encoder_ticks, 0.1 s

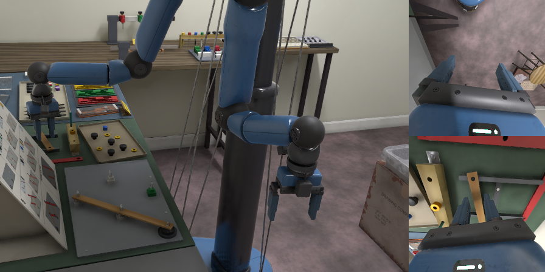R joints 11 14 80 0 -93 74, 513 -298 848, 0 0 -100, 100 8 0, 33. L joints 90 -10 123 0 -113 -20, 80 498 938, 0 0 -100, -94 34 0, 94. Torso joints 770. Base. Camera 754 1192 1604, -45 -77 -45, -88 47 7
2170,2204,2953,2046,986,2896,33,3071,1939,3444,2048,761,1819,94,770,0,0,2048

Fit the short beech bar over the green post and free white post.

2170,2206,2923,2046,1015,2895,33,3072,1939,3445,2048,761,1819,94,771,0,0,2048
